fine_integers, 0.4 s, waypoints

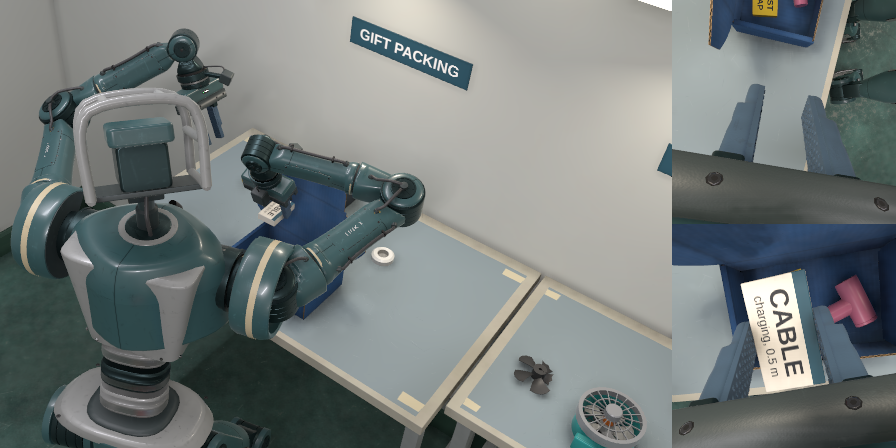R 391 -116 212, 36 -9 -93, -26 -96 -1, 44. L 440 59 325, -12 -35 -93, -94 34 0, 30. Base. Camera -875 -527 1312, 74 16 -65, 28 -96 9
39073,-11584,21169,30215,-4094,5858,4388,44009,5871,32507,16222,-23040,3126,3000,0,0,0

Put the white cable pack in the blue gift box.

42496,-10563,9585,29862,-5104,5769,4055,44009,5885,32503,16219,-23034,3131,3000,-17,-4,0
